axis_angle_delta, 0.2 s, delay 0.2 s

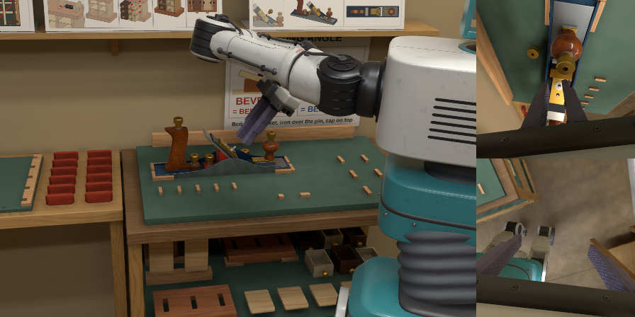R 269 -200 302, 0 0 -100, 0 -100 0, 128. L 355 491 105, -21 52 -83, -75 -63 -20, 25. Base. Camera -977 162 682, 88 23 -42, 27 -96 4

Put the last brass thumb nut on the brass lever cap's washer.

right position: 0.0 0.0 0.0
left position: 1.6 0.4 0.2; rotation: -0.29 -0.66 0.69 32.9
base: 0.0 0.0 0.0
